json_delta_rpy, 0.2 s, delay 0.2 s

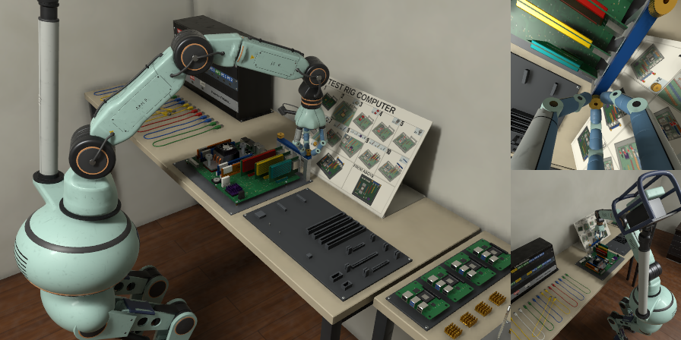R 547 -214 107, 0 0 -100, 100 -2 0, 16, tips 0 -16 146, 14 8 146, -14 8 146. Base. Camera -409 -1246 891, 50 69 -52, 81 -59 0

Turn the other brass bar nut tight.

{"arm": {"position": {"x": 1.0, "y": -0.2, "z": 0.8}, "rotation": {"roll": -0.1, "pitch": -0.5, "yaw": -22.3}, "grip": 0.01}}
